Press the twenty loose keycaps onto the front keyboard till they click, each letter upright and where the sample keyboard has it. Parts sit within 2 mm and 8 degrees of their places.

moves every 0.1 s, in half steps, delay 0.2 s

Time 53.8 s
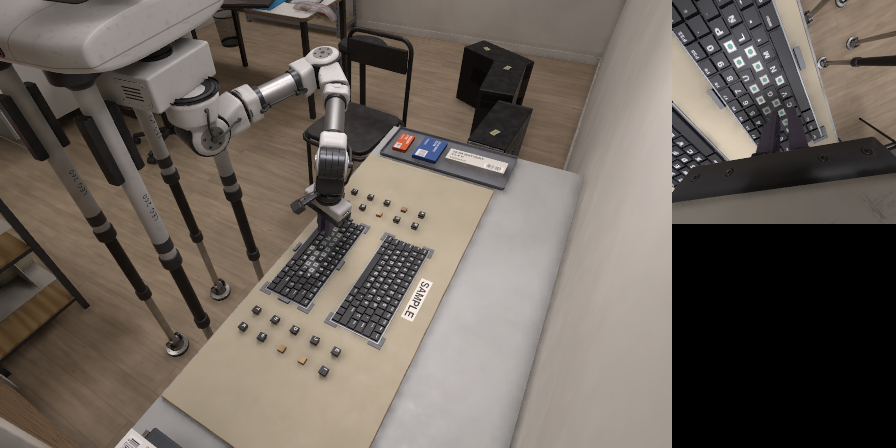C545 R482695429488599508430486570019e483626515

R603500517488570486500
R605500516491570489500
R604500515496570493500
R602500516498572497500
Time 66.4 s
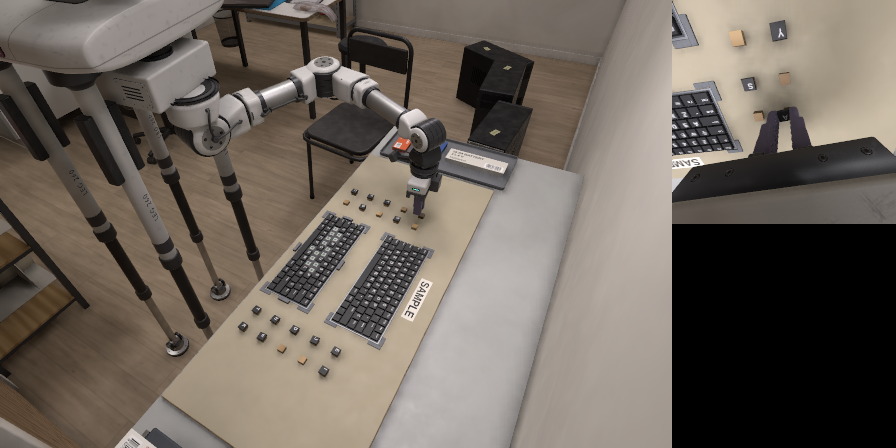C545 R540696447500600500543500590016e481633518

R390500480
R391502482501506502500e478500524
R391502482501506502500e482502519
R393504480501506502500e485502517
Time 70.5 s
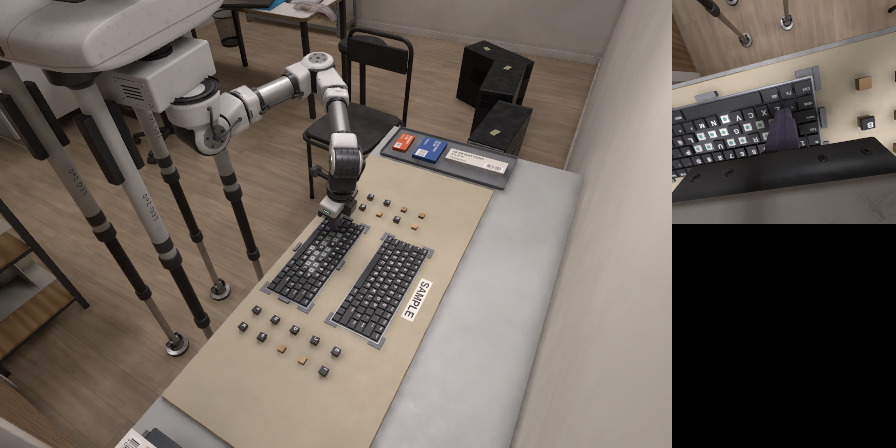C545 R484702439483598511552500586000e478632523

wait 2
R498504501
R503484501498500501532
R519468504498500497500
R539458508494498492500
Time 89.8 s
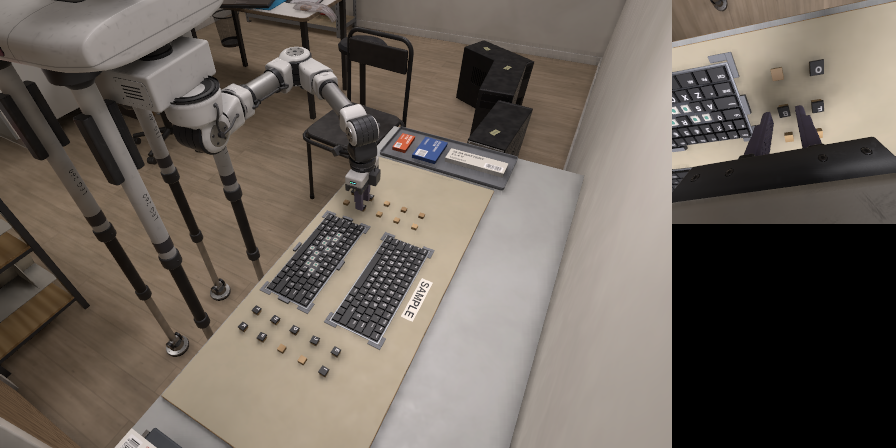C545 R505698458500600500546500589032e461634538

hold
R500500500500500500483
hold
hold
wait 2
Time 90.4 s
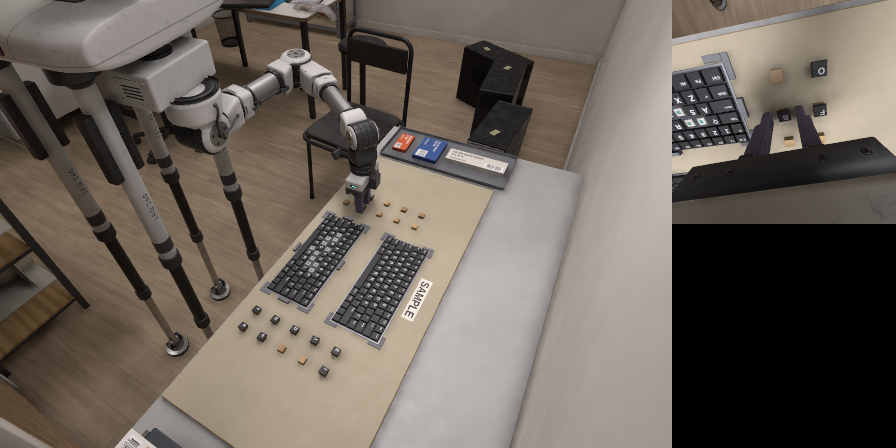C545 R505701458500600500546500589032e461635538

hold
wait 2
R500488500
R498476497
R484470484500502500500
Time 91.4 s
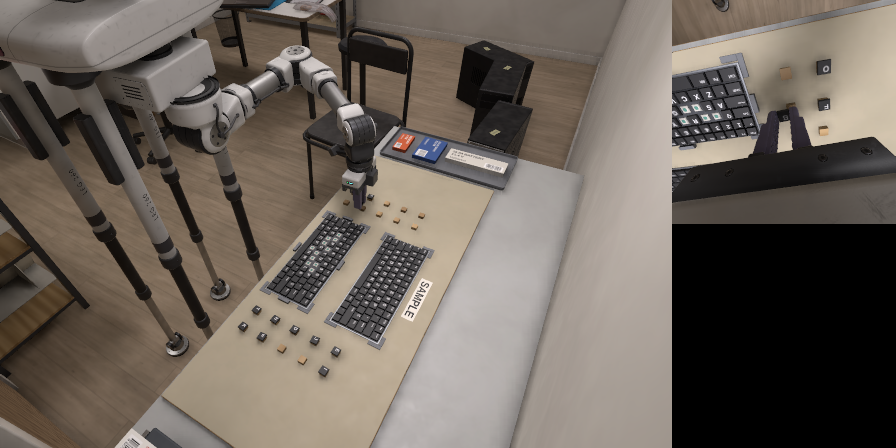C545 R503697456500600500546500589016e462633537

R422500420500504500500e555502449
R422504420500504500500e559504444
R425508420500504500500e563510436
R432514428498504501500e558510432
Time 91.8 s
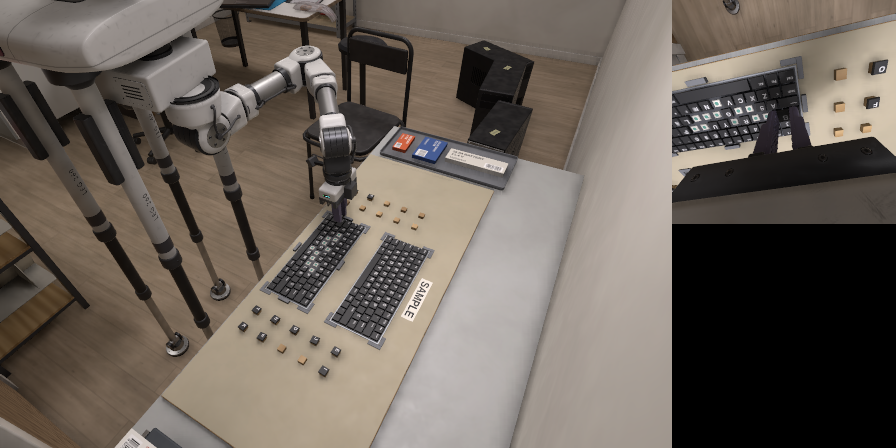C545 R489694442500600500549500587016e471631530

R442518438e549508433
R462522461500502500500e534512453
R481518482501502502500e517512479
R496508493
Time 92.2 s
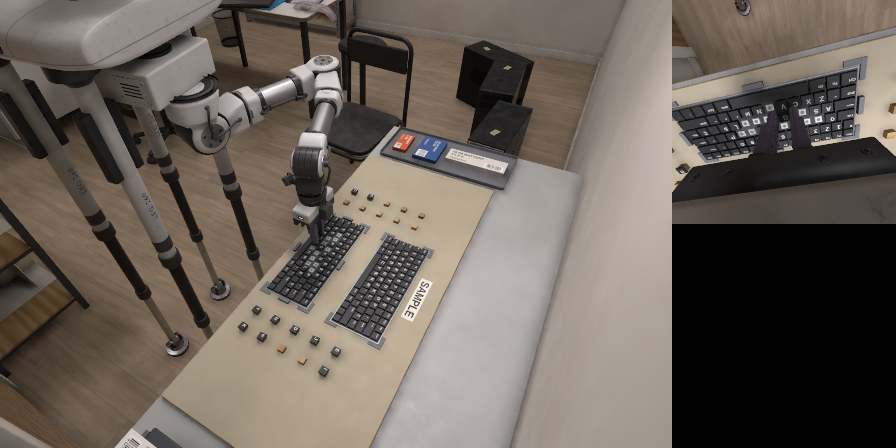C545 R473697425501600500551500586016e483632516

hold
hold
hold
hold
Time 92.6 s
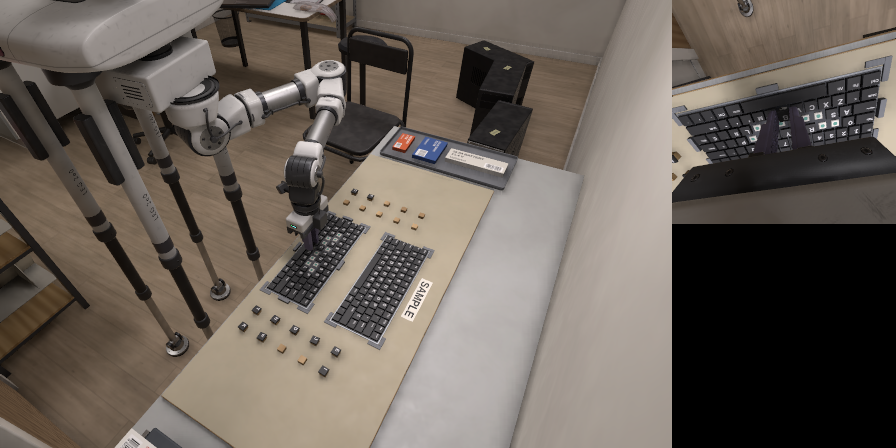C545 R471700422500600500552500586016e485634512

hold
R500506500
R500510500
R500512500
R500508500
hold
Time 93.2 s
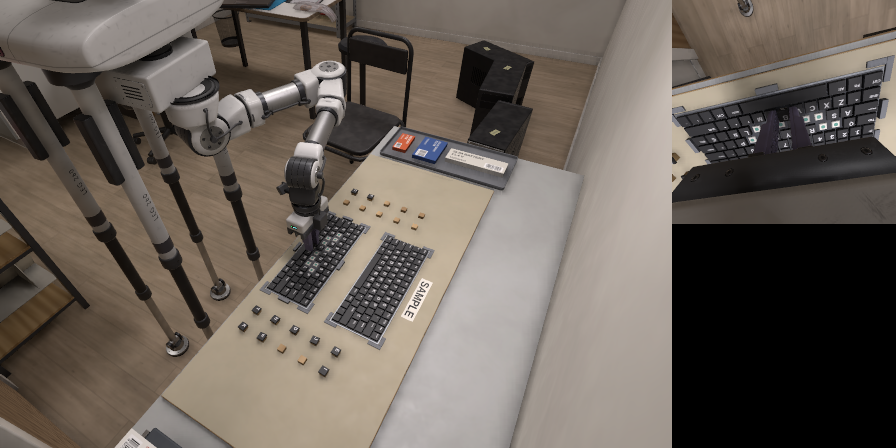C545 R471701422500600500552500586016e485634512

R500502500500500500505
hold
hold
hold
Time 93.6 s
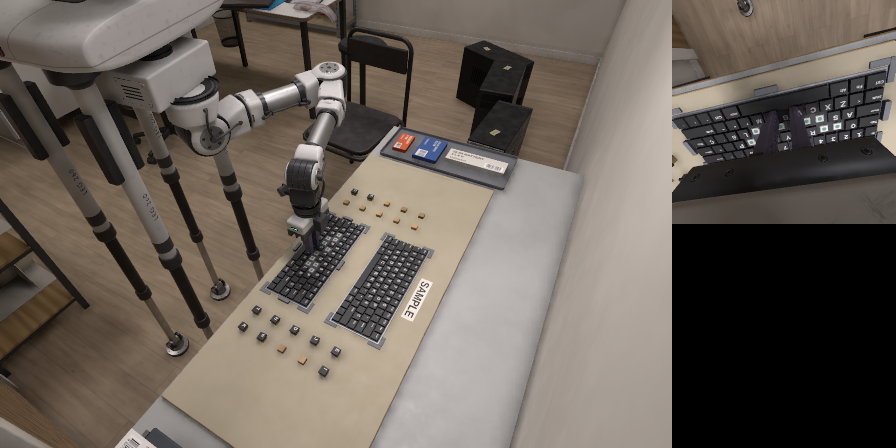C545 R471702422500600500552500586016e485635512

hold
hold
R493490504506500513500
R486482507514500524478
R489484505512500521500
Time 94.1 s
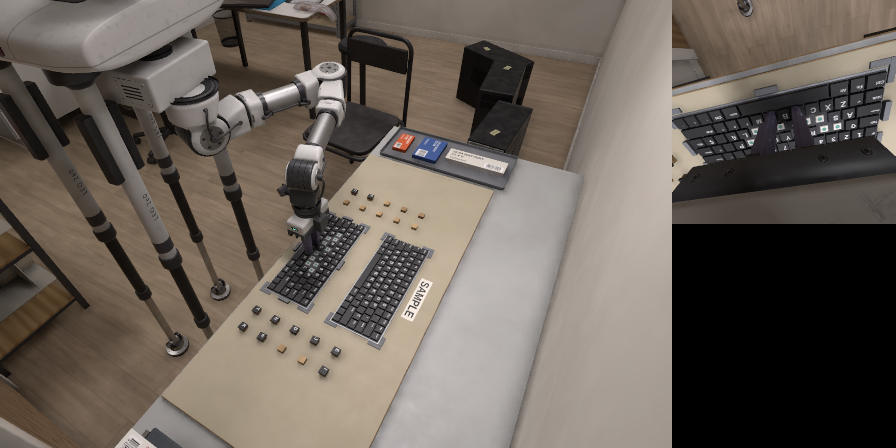C545 R471702422500600500552500586021e485635512

hold
hold
hold
hold
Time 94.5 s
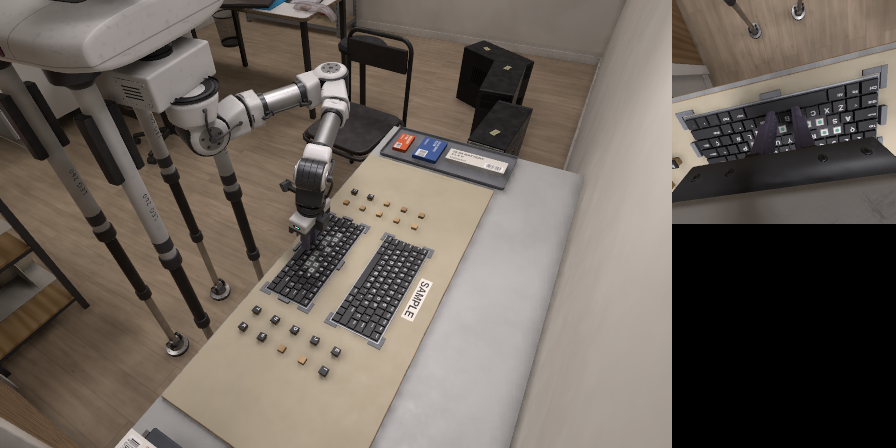C545 R469699423488599507552500586021e486634510

hold
R500506500504500507500
R500514500508500512500
R500522500507500510500
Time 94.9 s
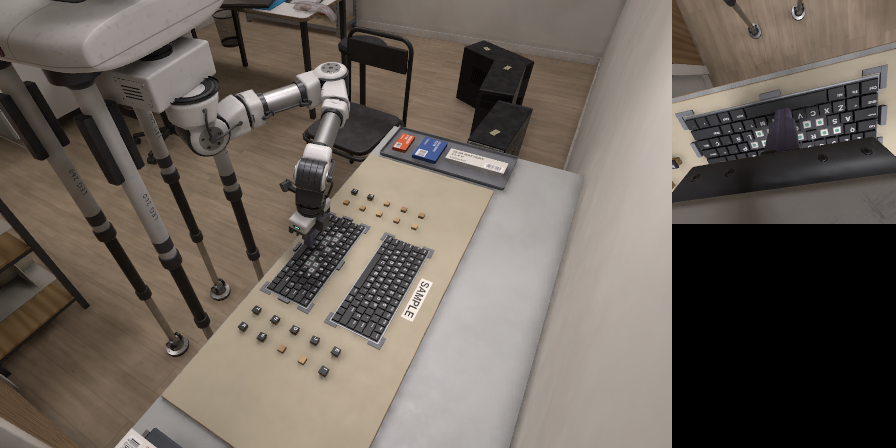C545 R469699423488599507552500586000e486634510

R500526500
R498524501
R500526500
hold
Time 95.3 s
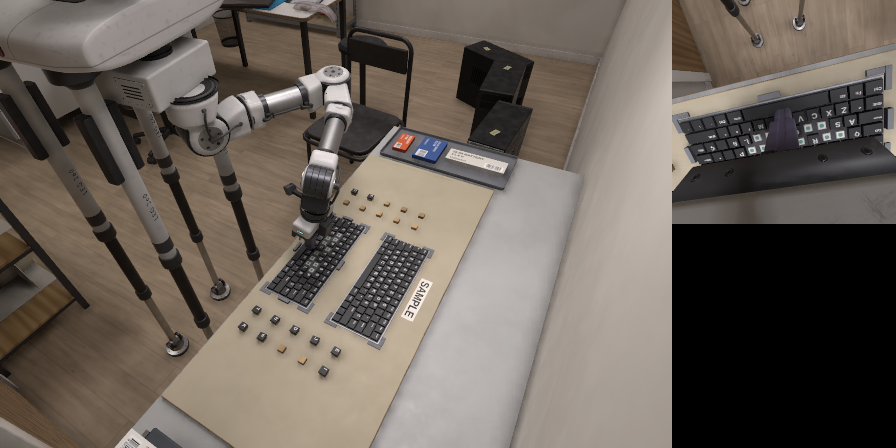C545 R469702423483598511552500586000e488636508

hold
R498504501
R502484503500500500532
R514468517498500497500
R531458535496498493500
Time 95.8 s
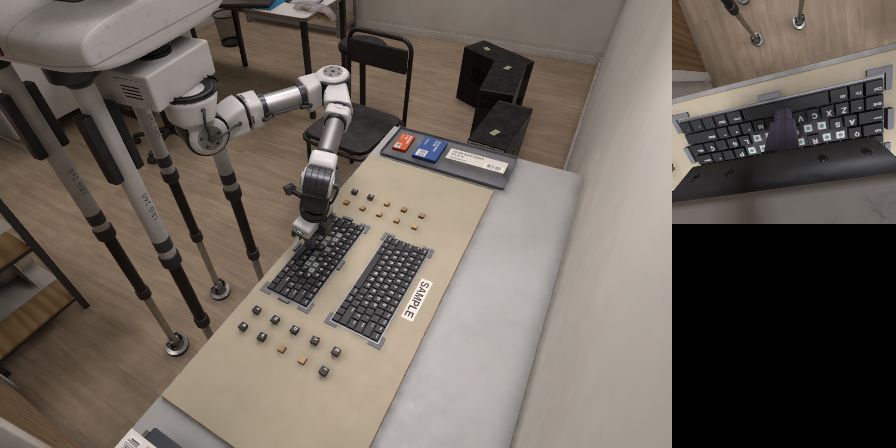C545 R469702423483598511552500586000e488636508

R551468557494498487500
R568482572491498482500
R576492581489498481500
R576498584491498482500
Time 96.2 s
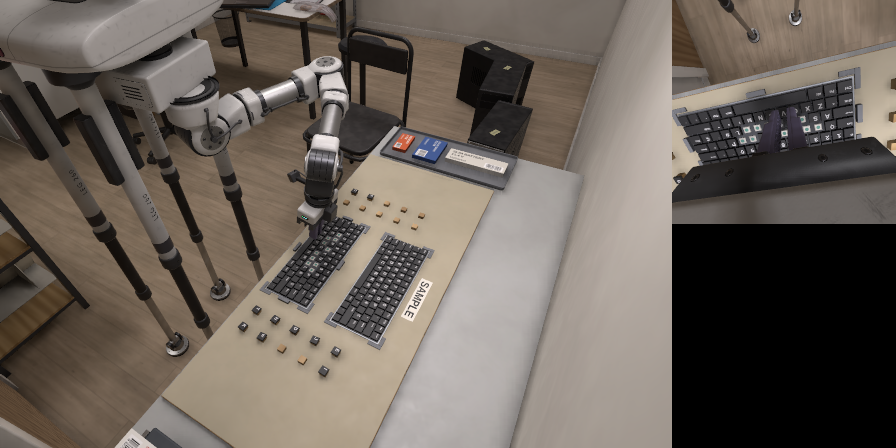C545 R475695430487599508551500586017e482632517

R576500581494498487500e425512572
R576500581496498493500
R577500583498498497500
R576502581
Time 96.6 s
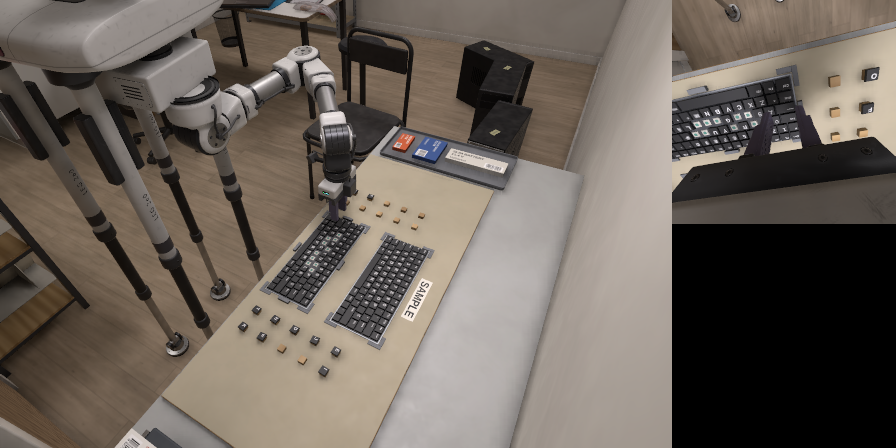C545 R490694446499600501550500587032e466632534

R567502571502498499500
R555502557
R537502540
R521502524
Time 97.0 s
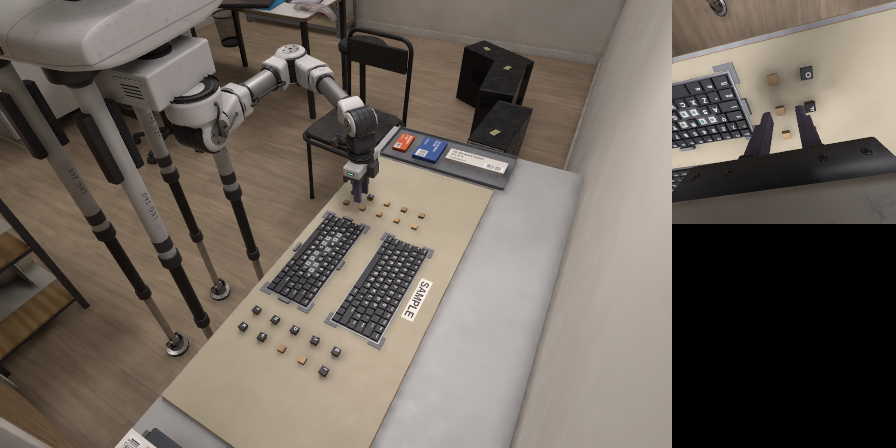C545 R506694462500600499549501587032e457633540

R509502511
hold
hold
hold
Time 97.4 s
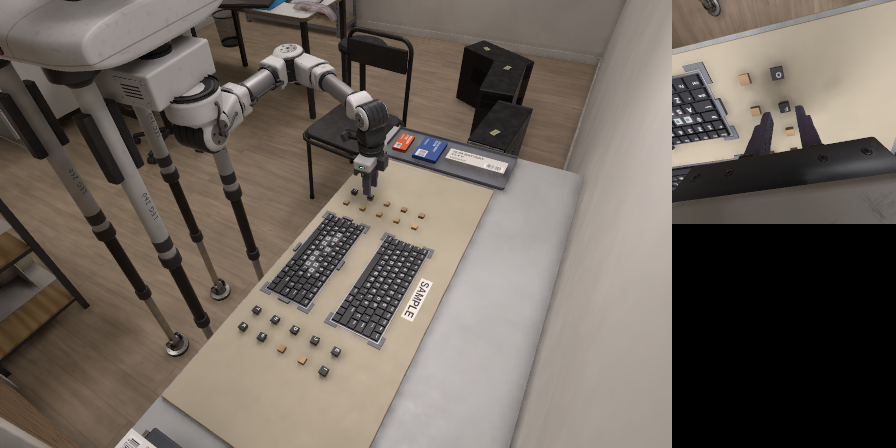C545 R511695468500600500548500587032e456633541

R500514500
R502530499
R501534497
R499528498
R500516500
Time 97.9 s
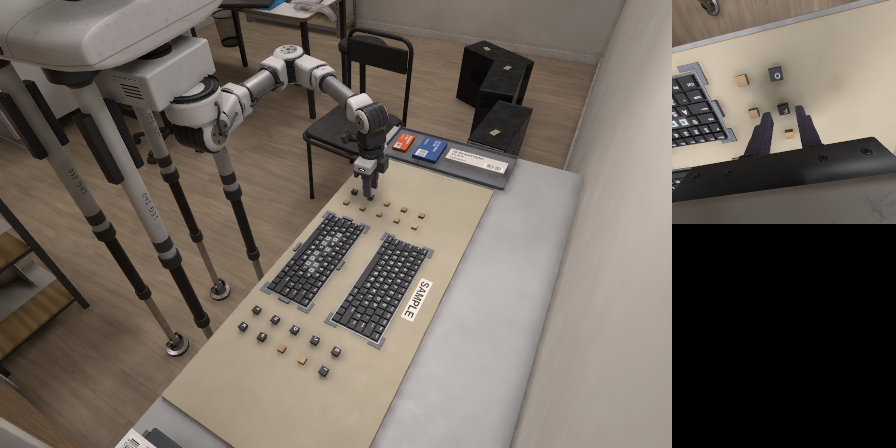C545 R511697468500600500548500587032e456634541

hold
R500502500
R500500500500498500482
hold
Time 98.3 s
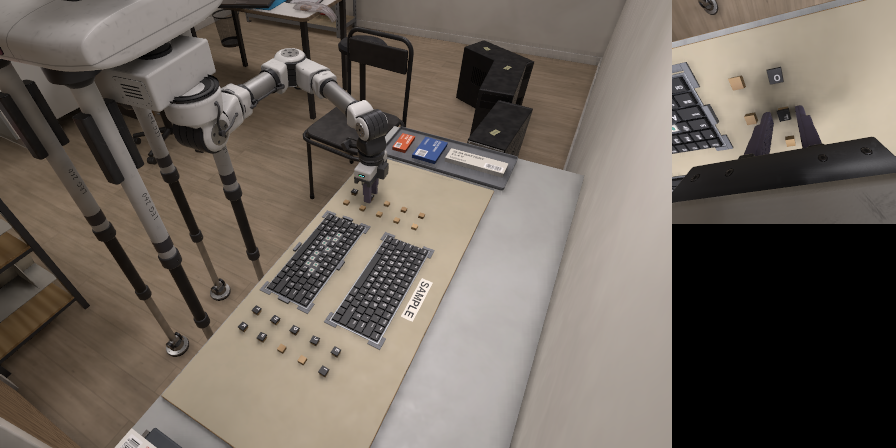C545 R511701468500600500548500587032e457636541

hold
hold
hold
hold
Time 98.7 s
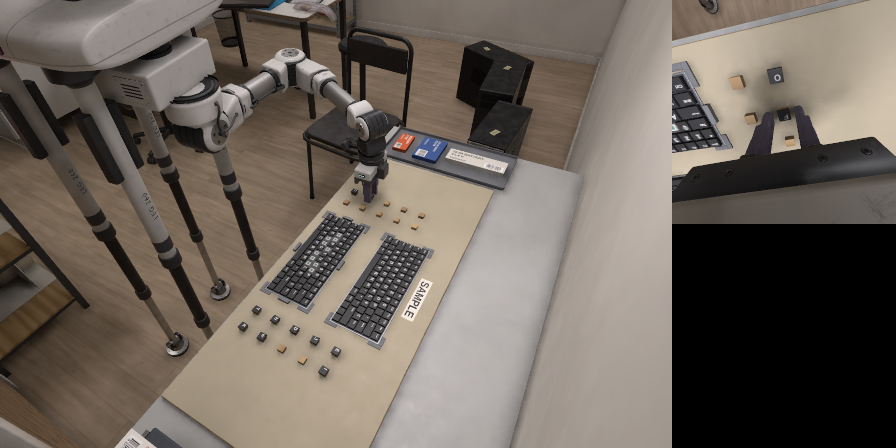C545 R511701468500600500548500588022e456636541

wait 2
R500488500
R496476498
R485470481500502500500
R469474461e512494492
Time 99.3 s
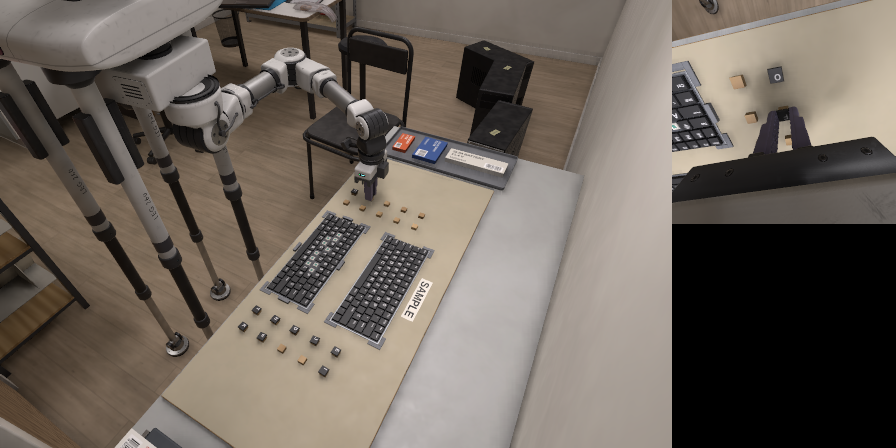C545 R511700468500600500548500588016e456636541

R451480434
R436488415500502500500
R428494407500504500500
R426500405
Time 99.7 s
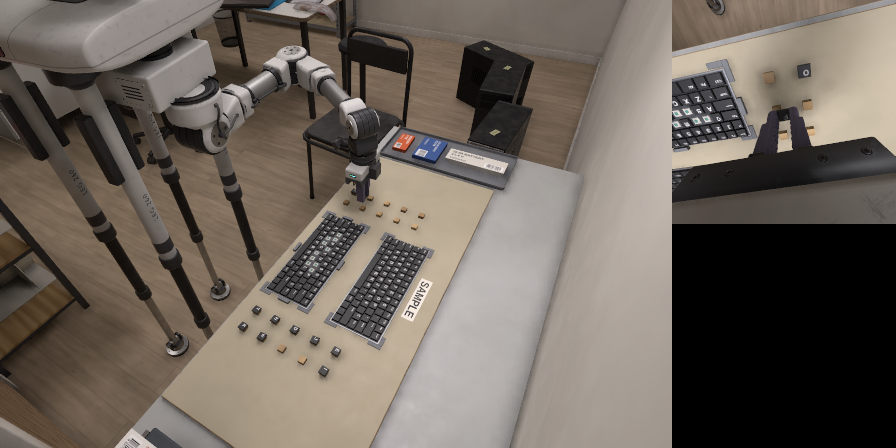C545 R504695459500600500548500587016e459634540

R426504405
R429508405498502501500
R435514414498504501500e563512436
R444520427e555518439
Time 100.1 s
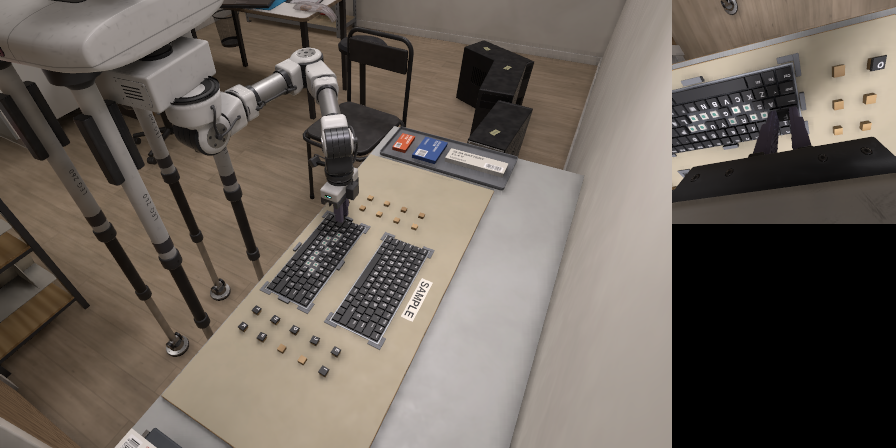C545 R489695439501600500550499587016e470632531

R463520452e540518456
R482518476
hold
R499504498
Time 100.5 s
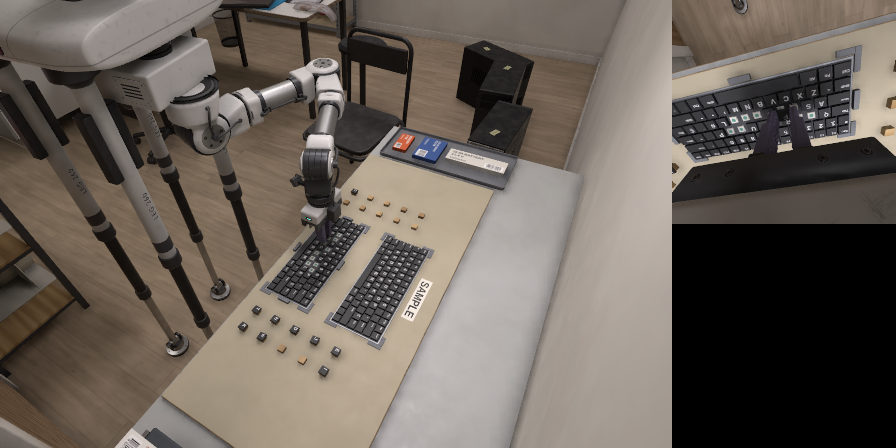C545 R479699427500600500551500586016e481635518

hold
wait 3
R503504501
R503510501500502500500
R502512499
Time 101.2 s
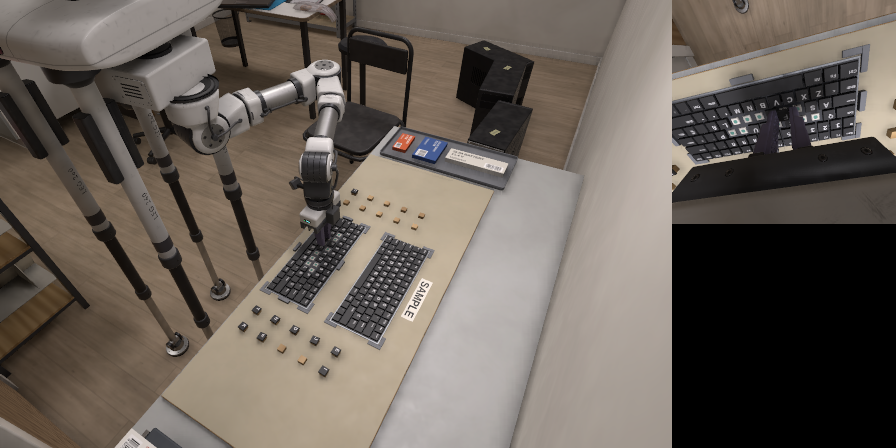C545 R478700426500600500551500586016e481636518

R500508500
R500504500
R500502500500500500505
hold
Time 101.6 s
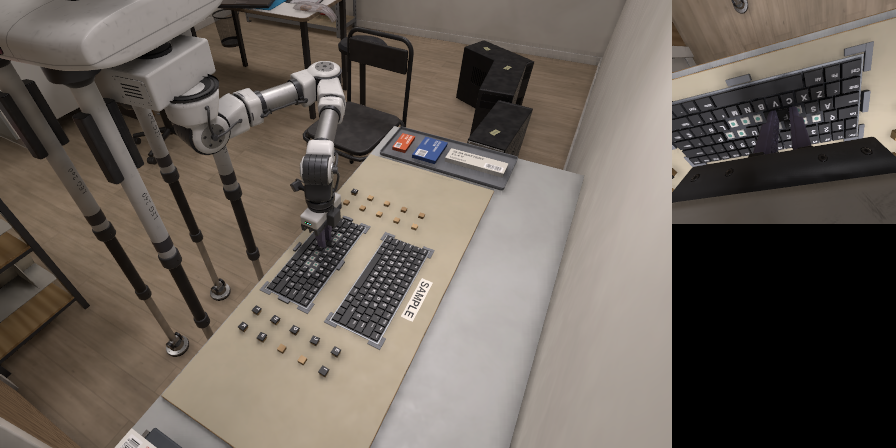C545 R479701426500600500552500585016e482636517

R500500500
hold
hold
hold
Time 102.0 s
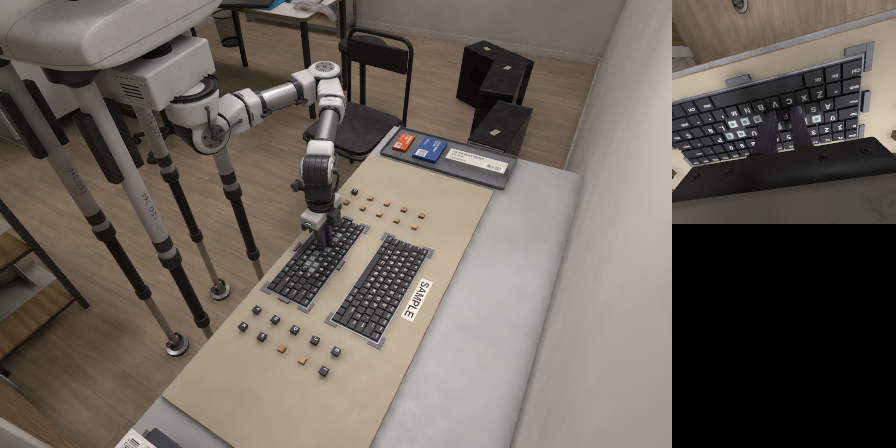C545 R479702426500600500552500585021e482637517

R492490506509500513500
R485482510516500523479
R487484506512500521500
hold
hold
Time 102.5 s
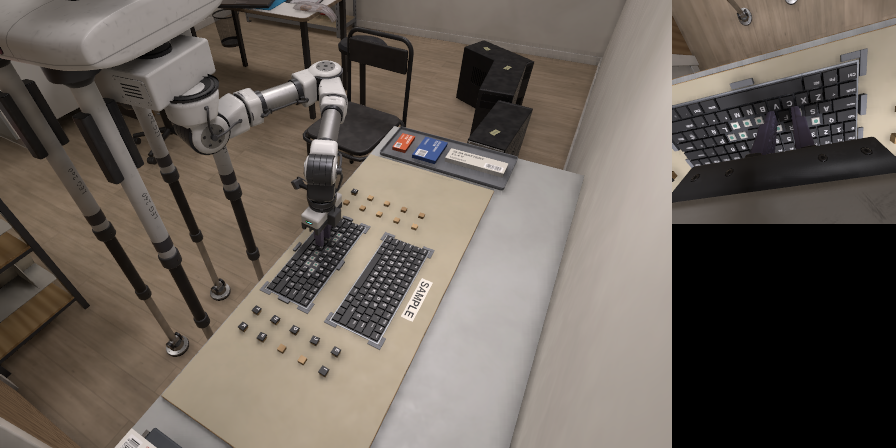C545 R477700427492600505552500585021e483635516

hold
hold
R500500500501500502500
R500506500504500507500
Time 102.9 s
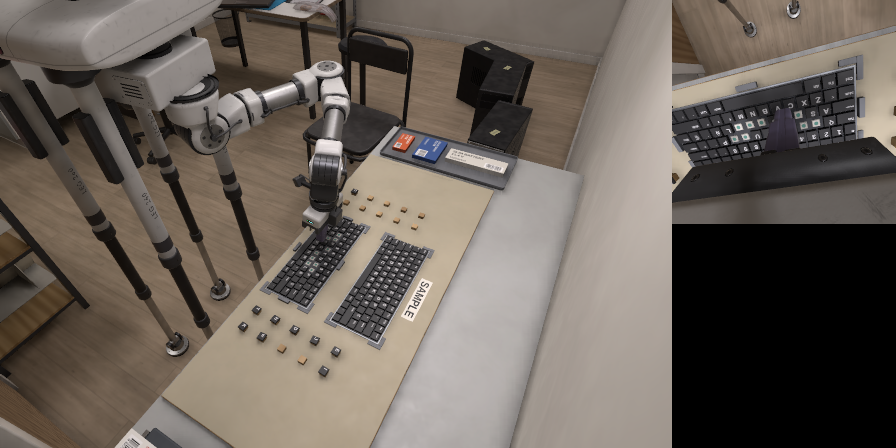C545 R476699427488599507552500585000e483635515

R500514500508500512500
R502522499
R500526500
R500524500
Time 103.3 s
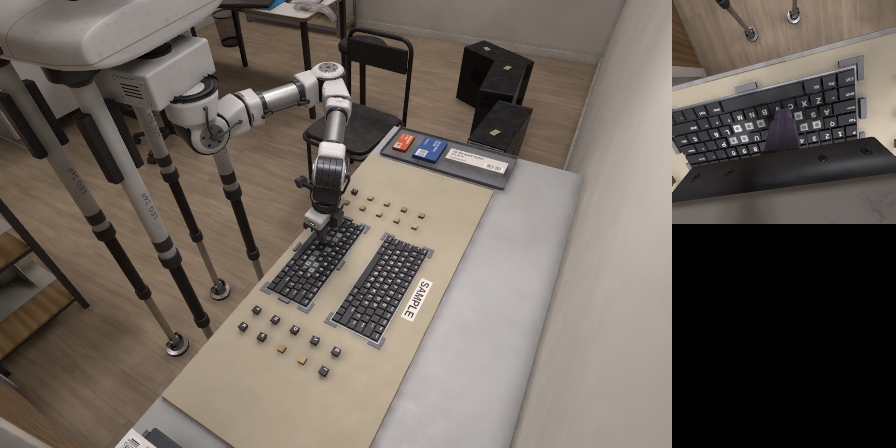C545 R476700427484598510552500585000e485636513

R500526500
hold
hold
R500504500
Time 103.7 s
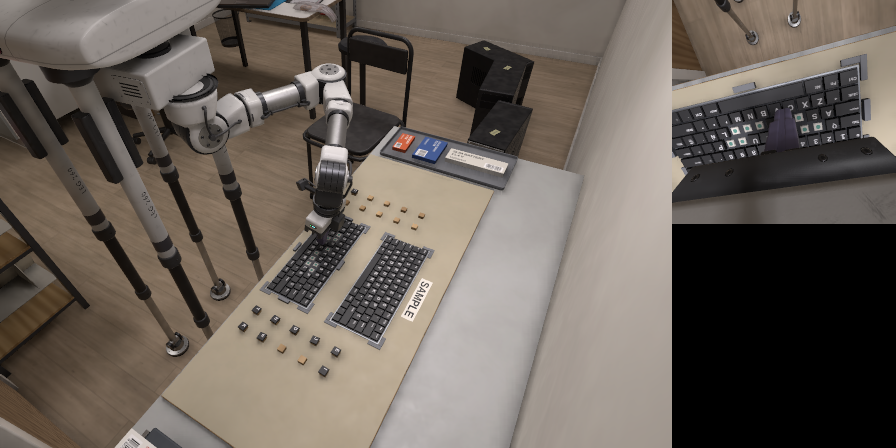C545 R476702427483598510552500585000e485637512

R503484505501500502532
R512468525498500497500
R523458552493500490500
R535468578490500482500
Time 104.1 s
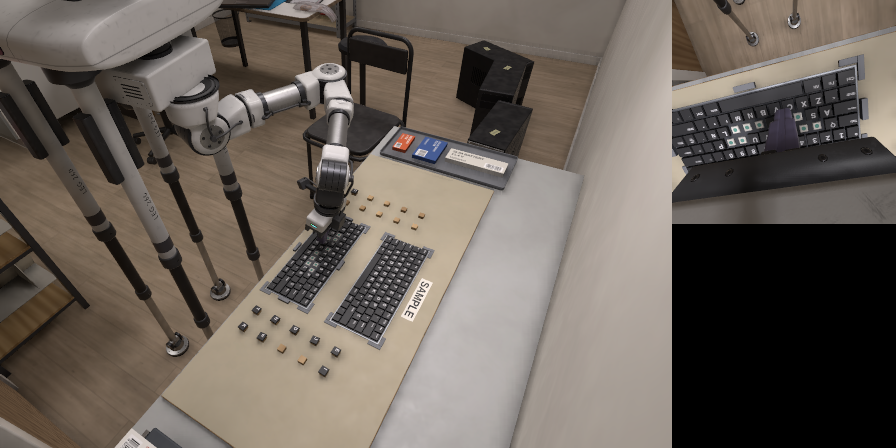C545 R477700428483598511552500585000e485636512

R544482591488500479500e407498601
R548492600489500481500
R549498602490500485500
R549500602495500489500
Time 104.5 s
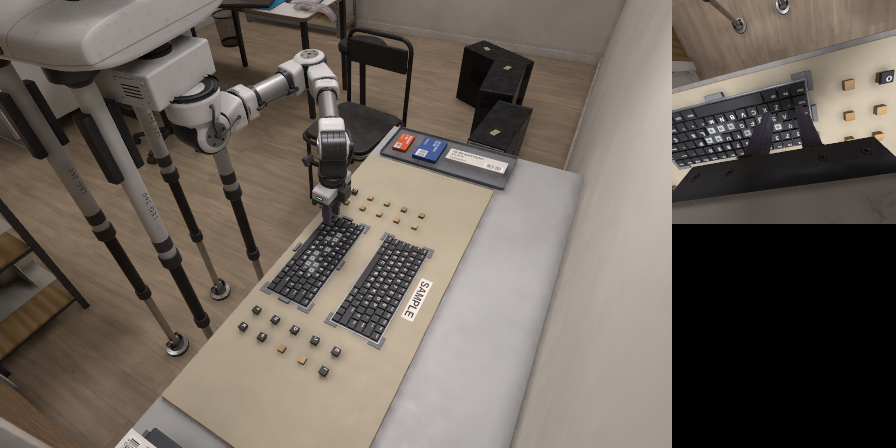C545 R485694444495600503552500585032e472632529

R549502597
R544502591
R538502578
R526502557
